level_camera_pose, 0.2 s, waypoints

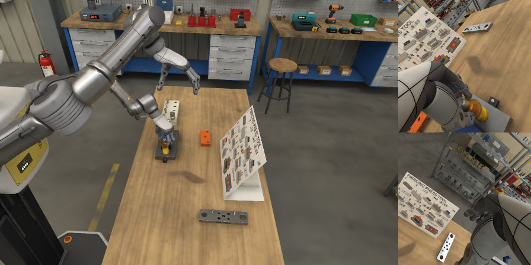R -59 458 815, 0 100 0, 100 0 -3, 104, tips 9 -10 133, 25 112 135, 7 113 135, -11 113 131. L -148 924 1058, 1 100 2, -86 -1 52, 23, tips 15 -29 134, 26 -69 135, 7 -68 136, -11 -46 60. Base. Camera 1031, 2 63 78, 100 -3 0
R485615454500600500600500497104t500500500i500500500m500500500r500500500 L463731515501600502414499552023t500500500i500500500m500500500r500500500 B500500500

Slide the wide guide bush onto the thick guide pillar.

L463731514501600502414499552026i500498500m500498500 B500500501
